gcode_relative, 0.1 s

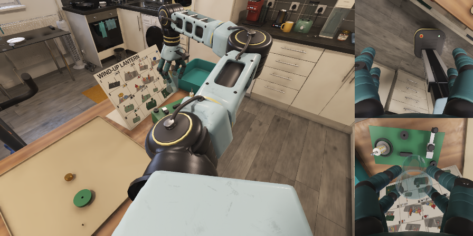R 158 -700 265, 1 1 -100, 69 72 1, 36, tips 19 -26 131, 19 26 131, -19 26 131, -19 -26 131. L 329 226 345, 0 0 -100, 0 -100 0, 112, tips 19 66 131, 19 -66 131, -19 -66 131, -19 66 131. Base. Head -83 44. Camera 61 -83 623, 9 -71 -69, -99 -12 0

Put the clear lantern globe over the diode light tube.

T1 G91 G1 X-18.1 Y-12.5 Z-2.4 A-0.1 B0.0 C-2.3 S20.8
